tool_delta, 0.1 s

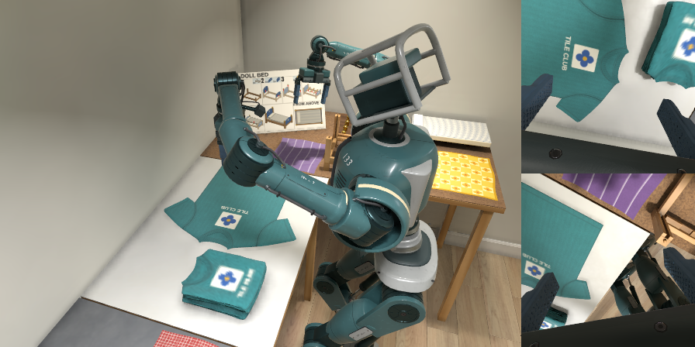R 172 638 1354, -14 97 -19, 92 20 34, 110. L -98 598 940, 0 100 0, -31 0 -95, 110. Base. Camera 1732, -2 59 81, 100 3 0

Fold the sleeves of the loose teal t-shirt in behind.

R506498533503494519500 L500500500 B500500500
